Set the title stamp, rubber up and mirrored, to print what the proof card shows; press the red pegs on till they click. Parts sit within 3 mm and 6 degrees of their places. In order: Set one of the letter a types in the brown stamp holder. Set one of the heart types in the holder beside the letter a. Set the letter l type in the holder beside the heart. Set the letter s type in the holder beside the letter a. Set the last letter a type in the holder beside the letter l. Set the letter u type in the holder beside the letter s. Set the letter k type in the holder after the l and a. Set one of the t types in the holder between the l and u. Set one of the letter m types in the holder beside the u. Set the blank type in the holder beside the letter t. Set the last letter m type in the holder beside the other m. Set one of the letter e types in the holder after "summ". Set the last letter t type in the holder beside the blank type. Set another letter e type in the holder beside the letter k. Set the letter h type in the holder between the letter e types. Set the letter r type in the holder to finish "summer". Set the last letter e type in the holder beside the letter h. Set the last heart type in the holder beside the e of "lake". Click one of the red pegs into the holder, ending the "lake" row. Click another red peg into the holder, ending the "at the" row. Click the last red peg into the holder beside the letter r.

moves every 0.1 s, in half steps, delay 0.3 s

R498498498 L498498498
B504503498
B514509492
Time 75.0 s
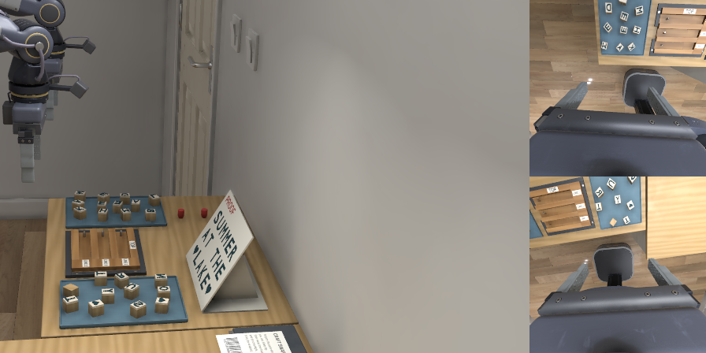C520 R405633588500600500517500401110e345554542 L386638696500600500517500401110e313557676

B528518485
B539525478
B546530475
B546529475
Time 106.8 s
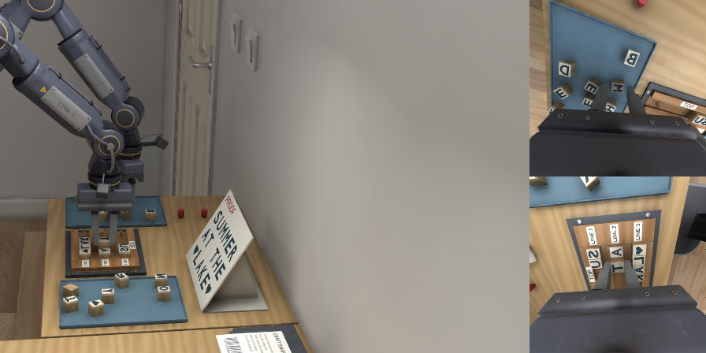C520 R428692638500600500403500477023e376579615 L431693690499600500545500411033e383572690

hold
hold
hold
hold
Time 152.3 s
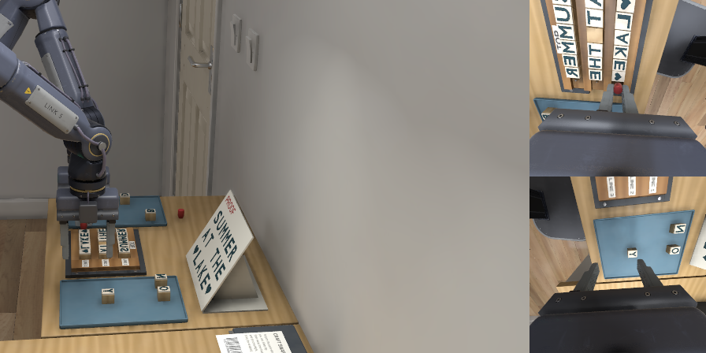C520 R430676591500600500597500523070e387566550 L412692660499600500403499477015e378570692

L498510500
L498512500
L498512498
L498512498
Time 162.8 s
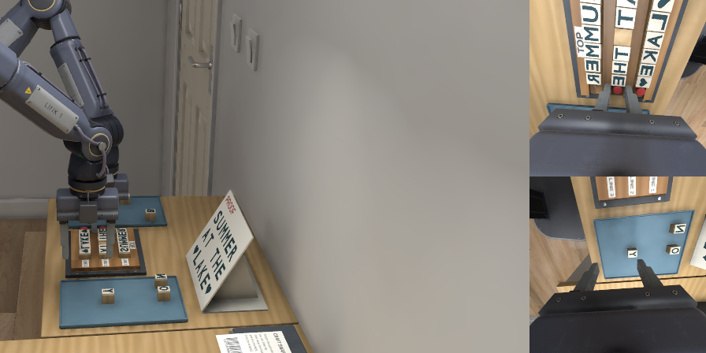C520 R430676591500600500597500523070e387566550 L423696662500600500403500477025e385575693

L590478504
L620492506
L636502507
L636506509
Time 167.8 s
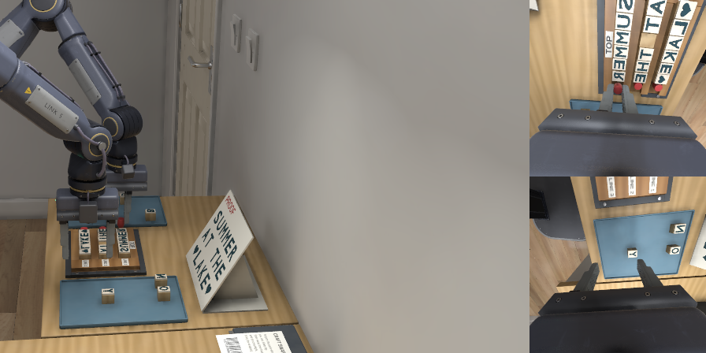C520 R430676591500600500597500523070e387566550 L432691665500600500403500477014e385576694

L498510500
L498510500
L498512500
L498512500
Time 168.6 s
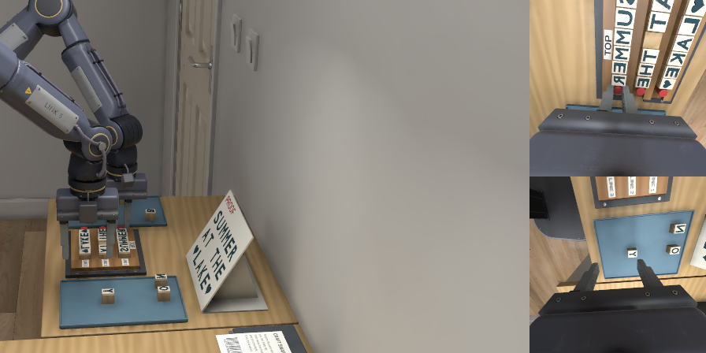C520 R430676591500600500597500523070e387566550 L433696665500600500403500477014e388579694

L498500500
hold
hold
hold
hold
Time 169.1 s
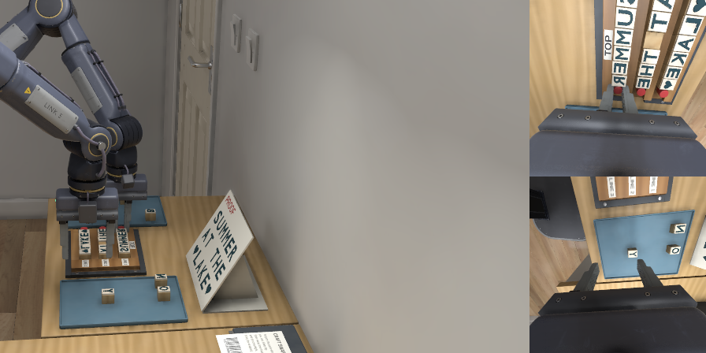C520 R430676591500600500597500523070e387566550 L433696665500600500403500477014e389579694

hold
L496498500
L496498500500500500510
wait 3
L498494500
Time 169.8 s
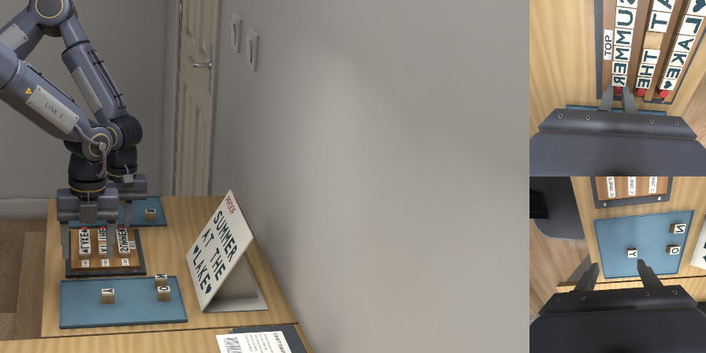C520 R430676591500600500597500523070e387566550 L433696665500600500403500477014e388579694

L498480500
L498466500500500498540
L490460510500500500540
L480460526500500500531
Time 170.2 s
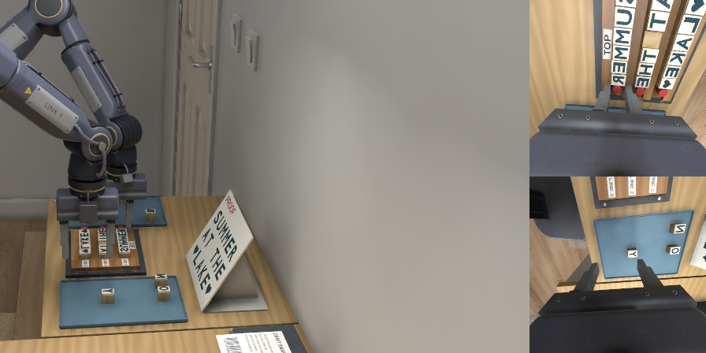C520 R430676591500600500597500523070e387566550 L432695665500600500403500477024e388579694

L465456547
L455448561
L449432567
L451420565
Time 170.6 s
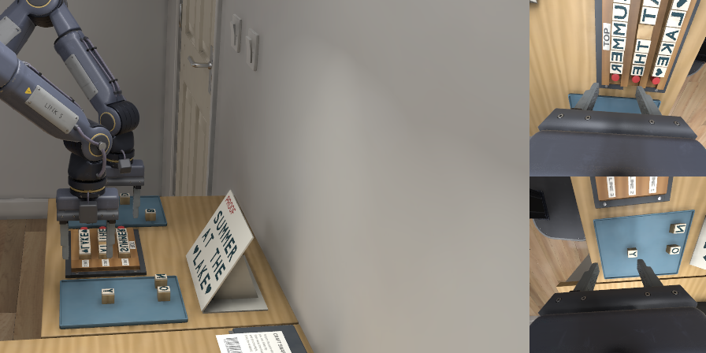C520 R430676591500600500597500523070e387566550 L430687668500600500403500477069e382575696

L459428555
L469446539
L484472520
hold
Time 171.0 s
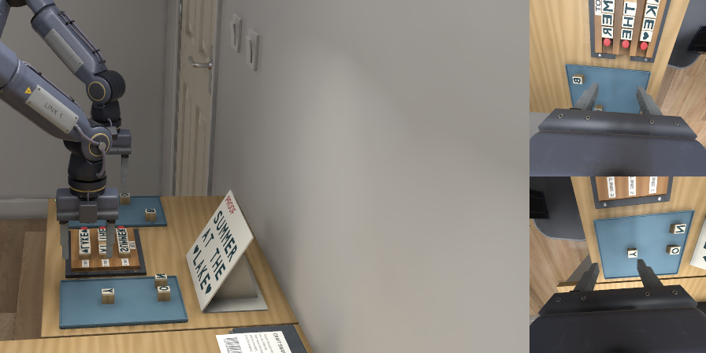C520 R429676591500600500597500523070e387566550 L420673682501600500403501477069e365565701

hold
hold
hold
hold
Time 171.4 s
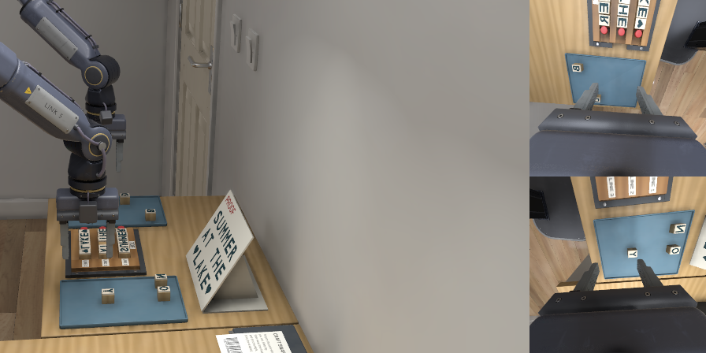C520 R430676591500600500597500523070e387566550 L417668685500600500403500477069e356562701

hold
hold
hold
hold
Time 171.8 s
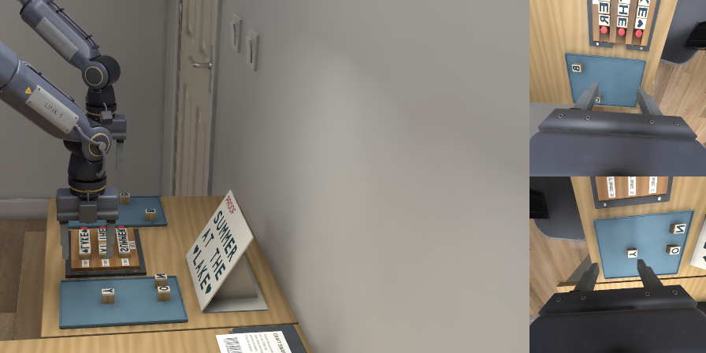C520 R430676591500600500597500523070e387566550 L417668685500600500403500477069e356562701

hold
hold
hold
hold
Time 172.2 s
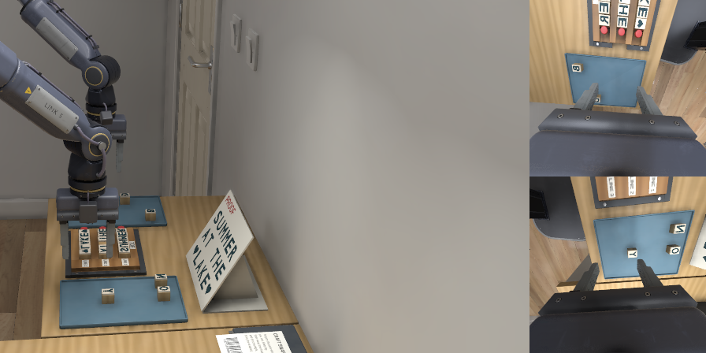C520 R430676591500600500597500523070e387566550 L417668685500600500403500477069e357562701

done
